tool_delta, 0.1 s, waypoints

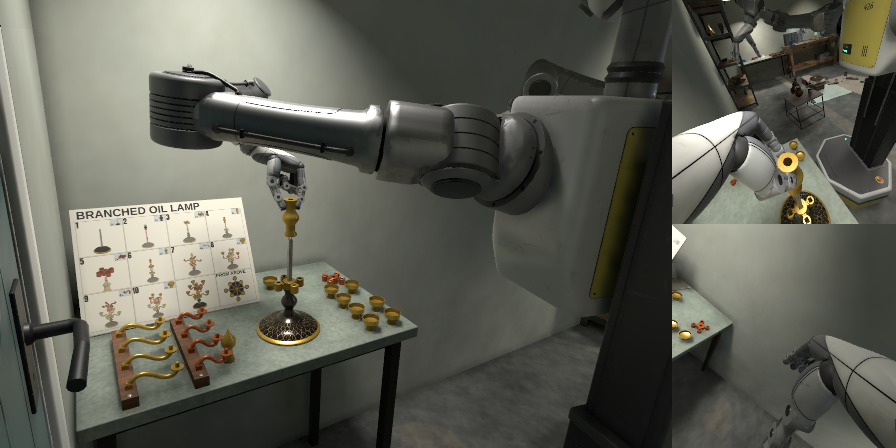R 442 142 1169, 6 100 2, -55 2 83, 104, tips 9 -10 133, 25 112 135, 7 113 135, -11 113 131. L -93 227 915, 17 92 -36, -91 1 -42, 7, tips 16 -34 134, 17 -66 135, 8 -49 68, -11 -46 60. Base. Camera 543, 1 28 96, 100 -5 0

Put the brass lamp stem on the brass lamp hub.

R500500500499501501500r500500500 L500500500501500499493t501486495i502514495m500501501r500501500 B500500500
